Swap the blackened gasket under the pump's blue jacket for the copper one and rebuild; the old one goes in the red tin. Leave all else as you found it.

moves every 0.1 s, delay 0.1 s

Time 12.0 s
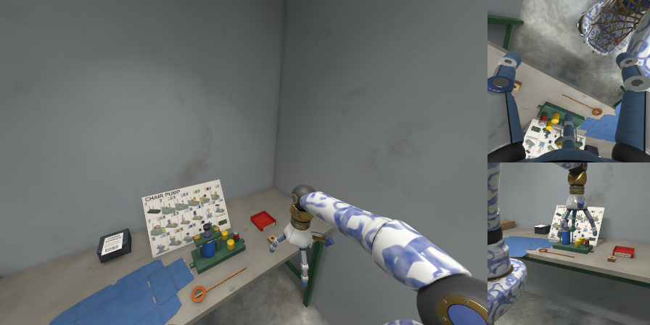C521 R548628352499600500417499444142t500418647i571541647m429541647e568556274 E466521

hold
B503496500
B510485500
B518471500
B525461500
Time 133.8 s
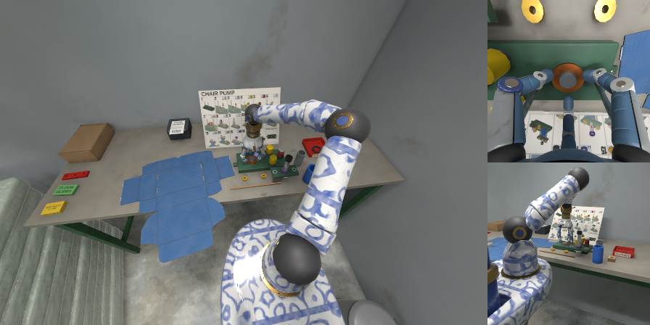C551 R514654383500600500408500539054t500464647i530517647m470517646e566562328 E490551

Rt500499500i501501500
hold
hold
R501492500t500502500i498499500m502499500
R500482500t500506499i493496499m507496499
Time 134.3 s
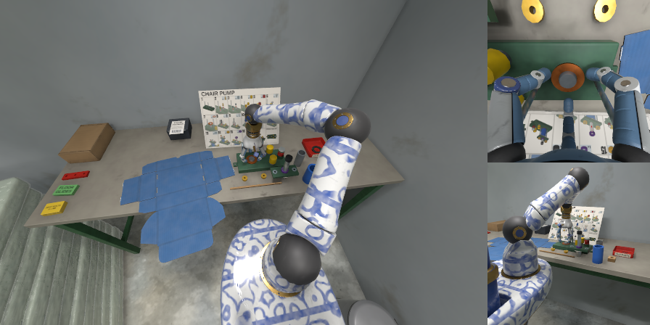C551 R514654383500600500408500539060t500462647i533519647m467518646e566562327 E490551

R500470499t500502500i497499500m503499500
R500462499t500499500i501501500m499501500
R501457500
R500456500
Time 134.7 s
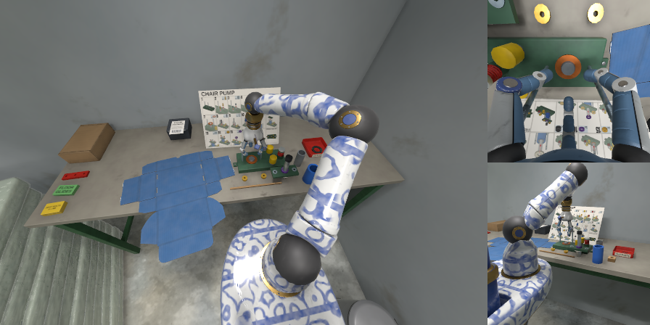C551 R514640383500600500408500539054t500464646i530517646m470517646e565558324 E490551

R500455500
R501456499
R505460499
R511467500
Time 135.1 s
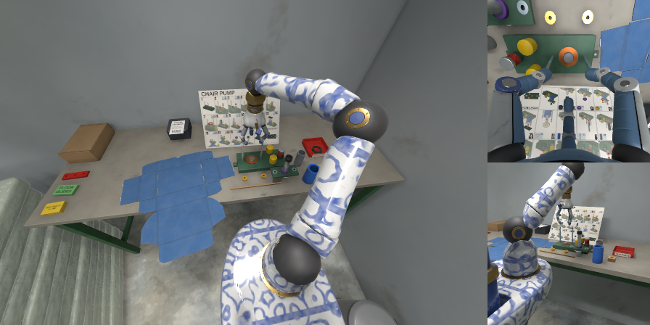C551 R514621383500600500408500539058t500463646i532518646m468518646e564552319 E490551

R522481500
R533495500
R543506499
R548513499
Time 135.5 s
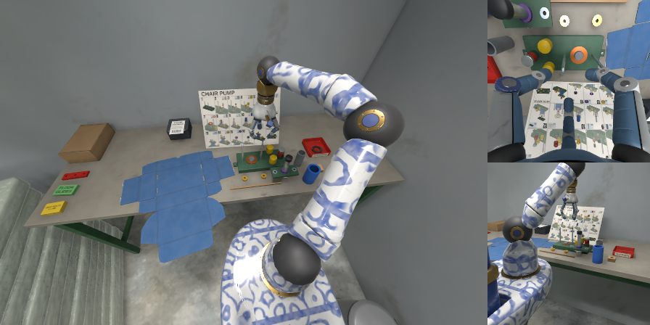C551 R525615383500600500408500539058t500463646i532518646m468518646e567550314 E490551

R550516499e522502485
R550515500500500499500
R550515499
R551515499
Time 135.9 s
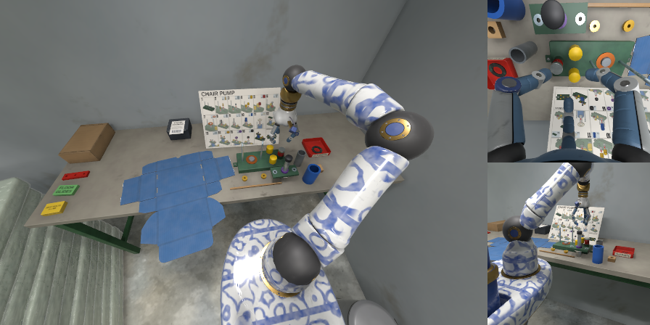C551 R547621382500600500408500539058t500463646i532518646m468518646e577551308 E490551

R550516499
R549516500
R541521500
R532525500
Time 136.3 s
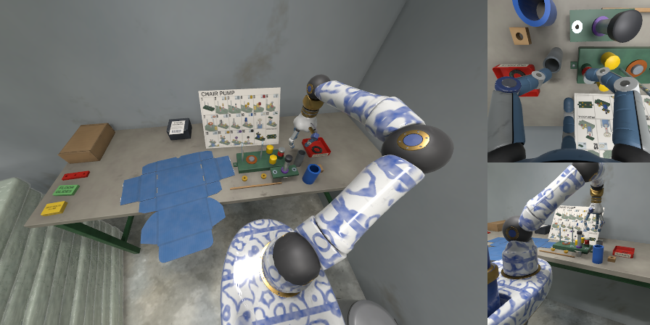C551 R568628382500600500408500539058t500463646i532518646m468518646e586556304 E490551

R519525500
R508522500
R502513500
hold
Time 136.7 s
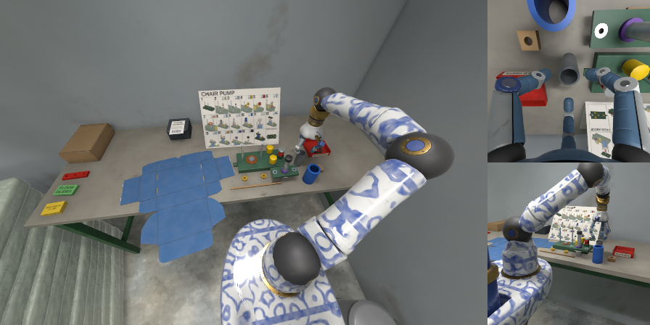C551 R575639382500600500408500539058t500463646i532518646m468518646e591561303 E490551

hold
R500499499500501500500
hold
R500500500
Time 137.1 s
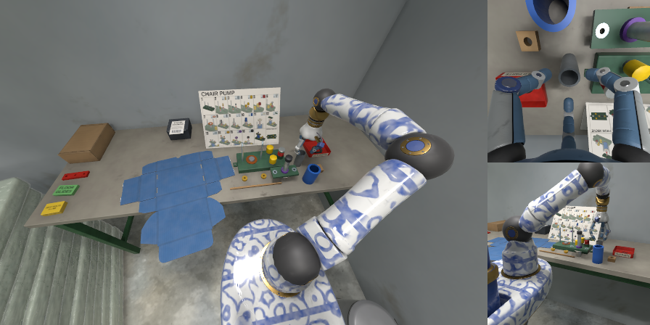C551 R575639381500600500408500539058t500463646i532518646m468518646e591561303 E490551

hold
R499503500
R499507499
R499515500
R500520500
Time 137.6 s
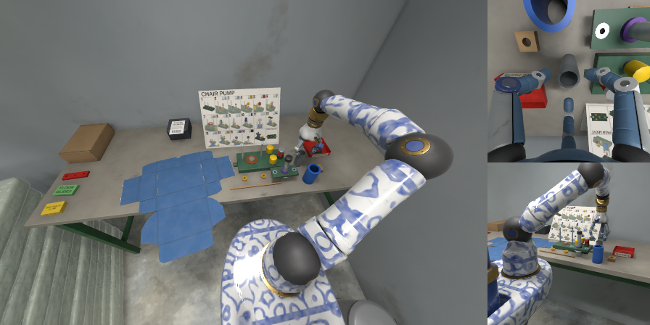C551 R574640381500600500408500539058t500463646i532518646m468518646e591561304 E490551

R500518500
R500512500
R500506500
hold
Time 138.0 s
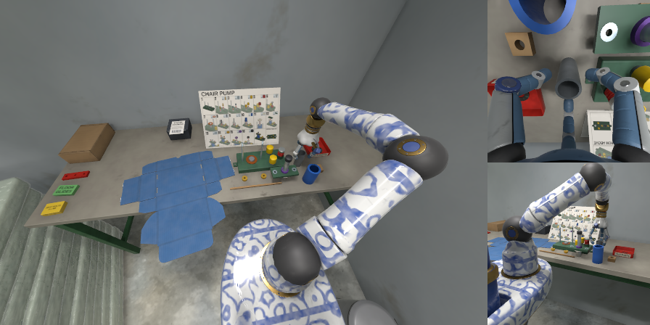C551 R574648381500600500408500539058t500463646i532518646m468518646e593564305 E490551

hold
hold
Rt500504500i496498500m504498500
hold
Rt500504500i496498500m504498500
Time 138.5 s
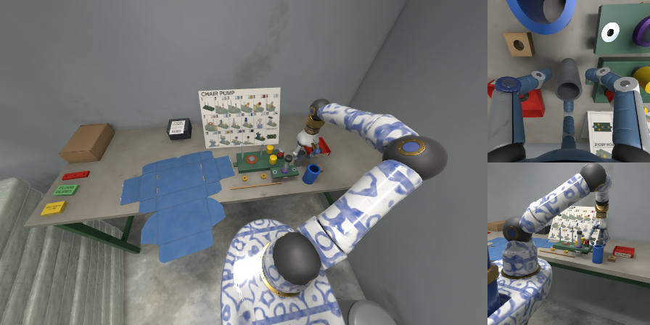C551 R574648381500600500408500539057t500463646i531518646m468518646e593564305 E490551

Rt500504500i496498500m504498500
Rt500504500i496498500m504498500
Rt500504500i496498500m504498500
Rt500504500i496498500m504498500
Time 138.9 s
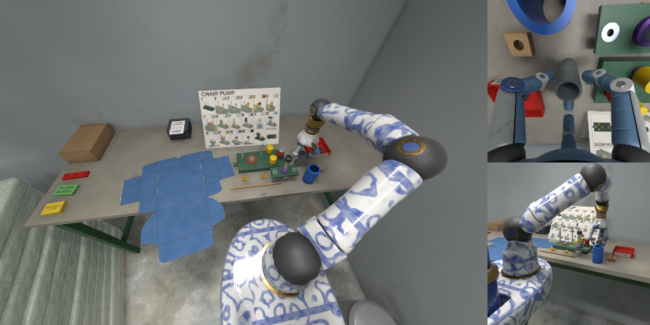C551 R574648381500600500408500539045t500469646i526515646m474515646e593564305 E490551

Rt500504500i496498500m504498500
Rt500504500i496498500m504498500
Rt500504500i496497500m499500500
Rt500503499i496497498m505497498
Rt500509496i488493494m513492494
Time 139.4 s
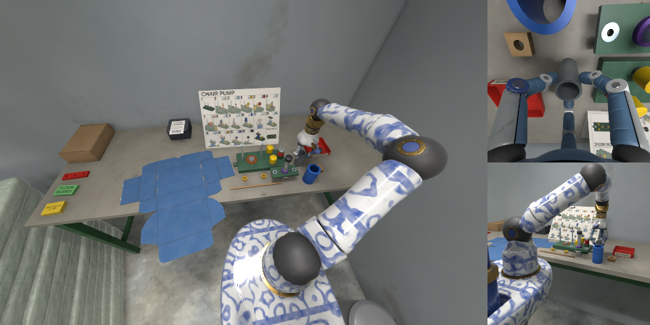C551 R574648381500600500408500539037t500474647i522513647m476514647e593564305 E490551

Rt500511495i486492493m516491493
hold
Rm514492494
hold
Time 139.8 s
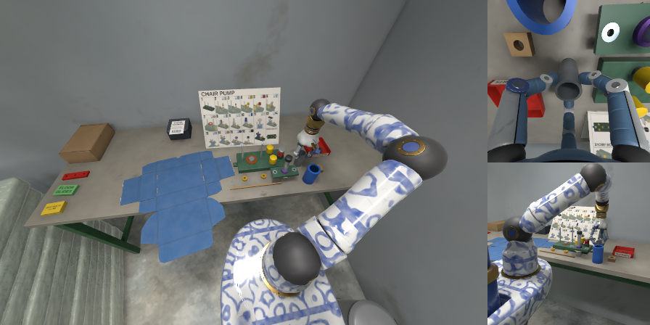C551 R574648381500600500408500539034t500475646i521512646m478513646e593564305 E490551

hold
R500497500
R500493500
R500485500
R499476500
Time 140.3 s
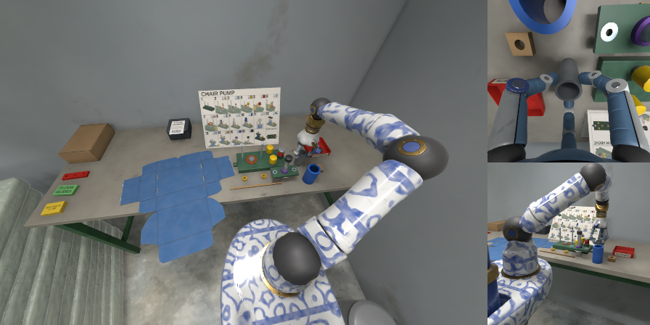C551 R574646381500600500408500539034t500475646i521512646m478513646e593564305 E490551

R493464500t500511496i484492493m515490493
R484456500t500513495i482491492m517489492
R472457500t500515494i481490490m519488490
R462462500500499500500
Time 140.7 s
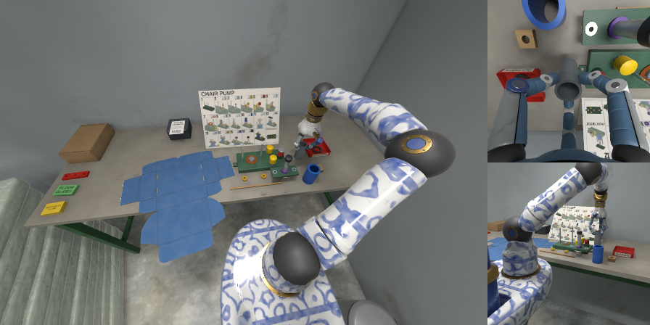C551 R570631382500600500408500540034t500475646i521512646m478513646e589559303 E490551

R456466500
R455467500
R454468500
R455468500
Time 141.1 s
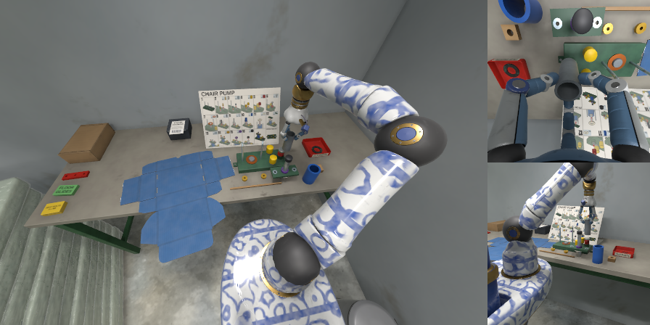C551 R551616382501600500408500539034t500475646i521512646m478513646e580552305 E490551

R456468500
R455468501
R455468501
R456470500
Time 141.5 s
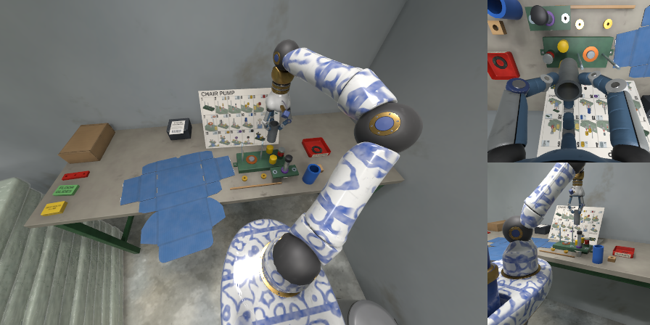C551 R532603382501600500408500539034t500475646i521512646m478513646e570548309 E490551

R461480500
R467493500
R477512501
R487529500
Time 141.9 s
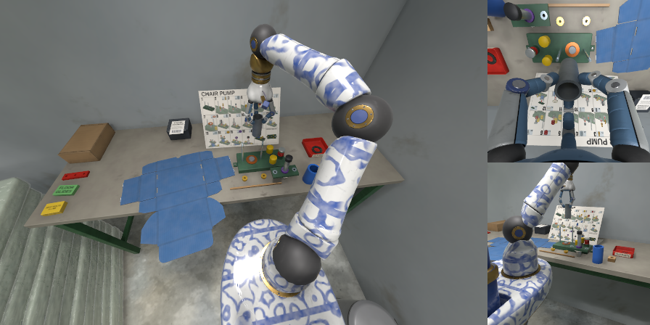C551 R516597383501600500408501539034t500475646i521512646m478513646e560547314 E490551

R495541500e506505503
R499547500e508507504
R500548500e509509506
R501547501e509510508
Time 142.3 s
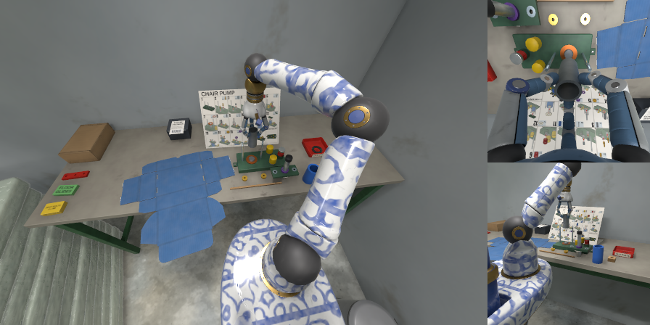C551 R514615383501600500408501539034t500475646i521512646m478513646e561549317 E490551

R501539500
R500529500
R500520499
R500513500
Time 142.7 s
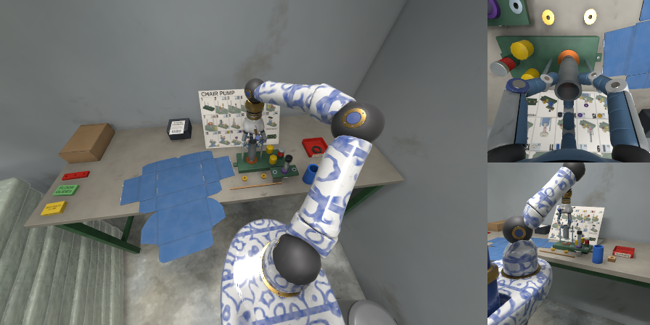C551 R514632383500600500408500539034t500475646i521512646m478513646e564554320 E490551

R500507500
R500501500
hold
hold
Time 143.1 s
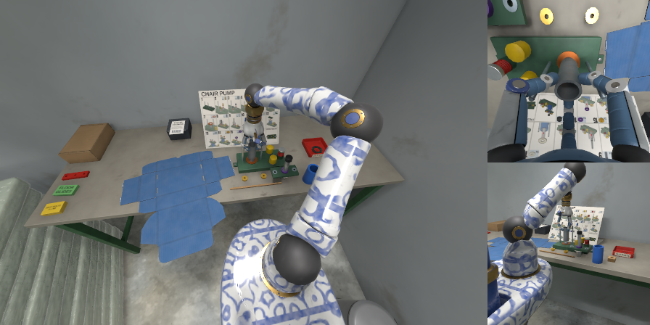C551 R514634383500600500408500539034t500475646i521512646m478513646e564555321 E490551

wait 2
R500499500
R500500500
R501502501
R501503500
R500504500
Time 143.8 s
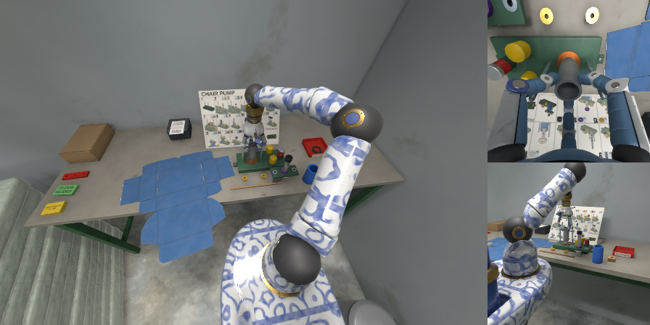C551 R514635383500600500408500539034t500475646i521512646m478513646e565555322 E490551

R500504500
R500504500
R500504500
R500504499
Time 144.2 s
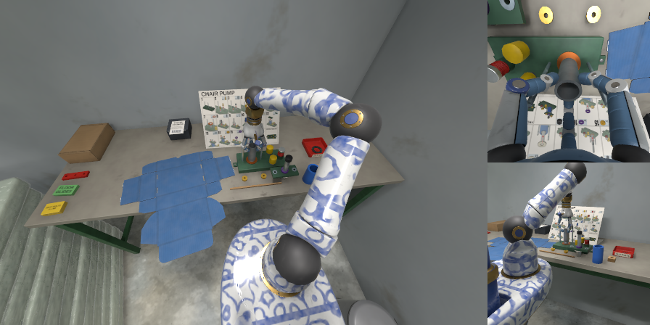C551 R514637383500600500408500539034t500475646i521512646m478513646e565556322 E490551

R500504499
R500503500
R500503500
R500503500
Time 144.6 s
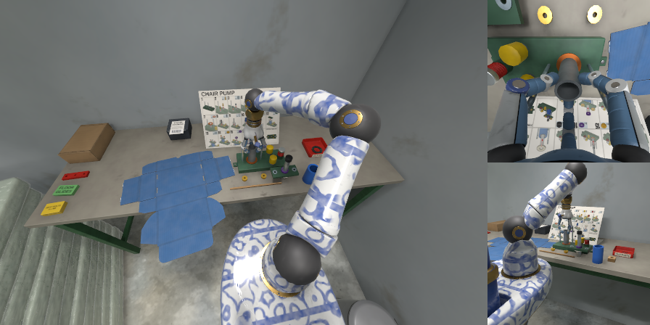C551 R514639383500600500408500539034t500475646i521512646m478513646e565557323 E490551

hold
R500499500
hold
R500499500
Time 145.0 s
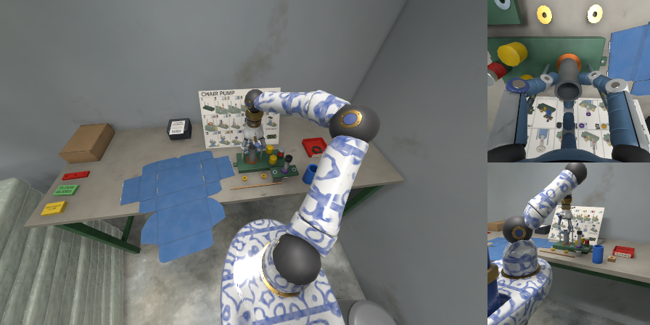C551 R514640383501600500408500539034t500475646i521512646m478513646e565557323 E490551

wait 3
R500500500t500508497i490495496m510495496
Rt500501500i499500500m501500500
Rt500499500i501500500m499500500
Rt500498500i501500500m499500500
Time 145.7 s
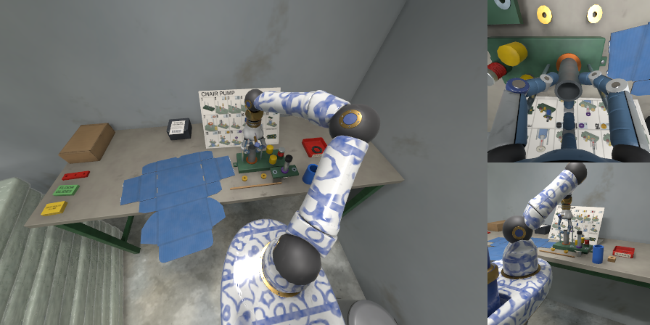C551 R514640383500600500408500539036t500474646i522513646m477514646e565557323 E490551

Rt500498500i501501500m498500500
Rt500497500i502501500m498501500
Rt500491500i508505500m492504500
Ri508505500m493504500
Ri507504500
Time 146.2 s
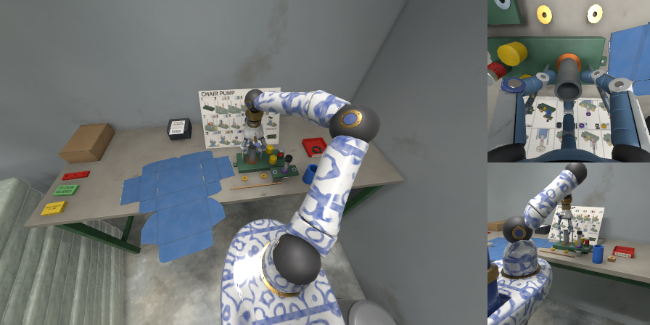C551 R514640383500600500408500539048t500467646i527516646m472516646e565557323 E490551

hold
Rm499501500
hold
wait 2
R500489500t500494500i505503500m495503500
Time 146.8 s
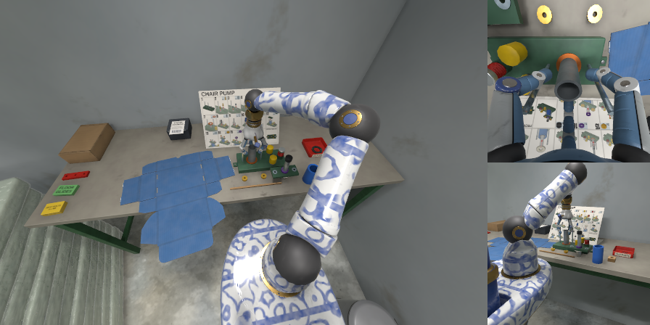C551 R514640383500600500408500539057t500463646i532519646m468518646e565557323 E490551

R501476499t500491500i508504500m492505500
R501463499m493504500
R501455499i504502500
R505457497
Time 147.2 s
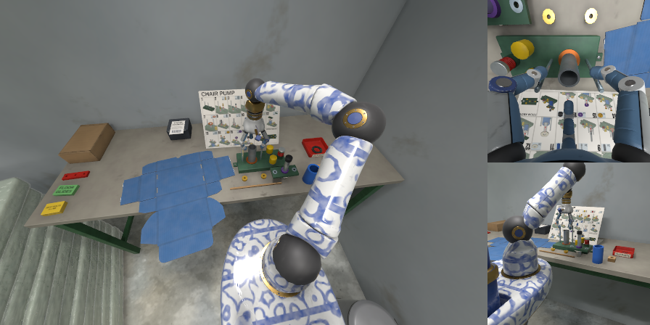C551 R514628383500600500408500539073t500455646i538522646m462522646e564554320 E490551

R511465495
R523479492
R534493488
R544502484
